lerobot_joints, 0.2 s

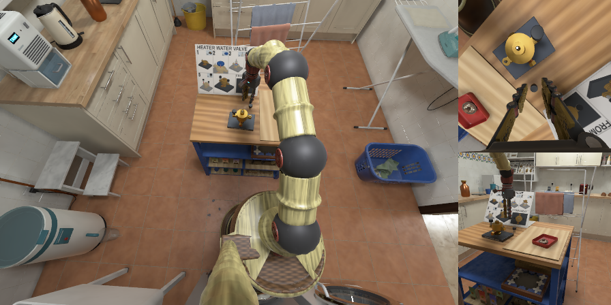R joints -5 47 19 61 0 53 48, 772 72 127, 0 0 -100, 67 74 0, 34. Torso joints 308. Camera 42 192 956, 40 0 -91, 0 -100 0
{"j1.pos": -5.4, "j2.pos": 47.0, "j3.pos": 18.7, "j4.pos": 61.4, "j5.pos": 0.3, "j6.pos": 52.7, "j7.pos": 47.5, "grip.pos": 26, "t1.pos": 308.3}

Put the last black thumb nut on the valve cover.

{"j1.pos": -3.9, "j2.pos": 51.1, "j3.pos": 18.0, "j4.pos": 57.8, "j5.pos": 0.2, "j6.pos": 52.5, "j7.pos": 22.6, "grip.pos": 26, "t1.pos": 308.3}
